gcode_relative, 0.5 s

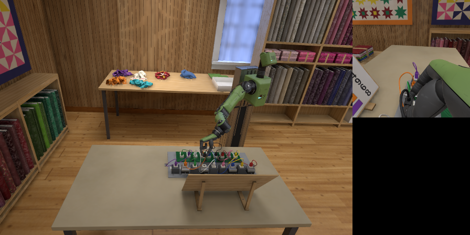R 515 -757 981, 49 -32 -81, -40 -91 12, 5, tips 16 33 124, 16 61 125, 7 45 63, -10 43 56. Base. Camera 1412 -1367 1801, -80 36 -47, 38 92 6

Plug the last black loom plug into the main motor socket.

G91 G1 X0.3 Y0.1 Z-3.4 A0.0 B0.0 C0.0 S0.0
